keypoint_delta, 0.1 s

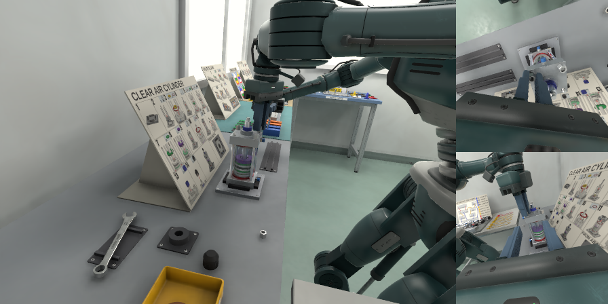R 127 176 856, -32 1 -95, -95 0 32, 40. L 100 190 693, -2 100 0, -69 -1 -73, 12. Base. Camera 1143, 3 37 93, 100 -7 0

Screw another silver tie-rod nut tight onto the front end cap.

R500500500 L499502500504500515499500482 B500500500
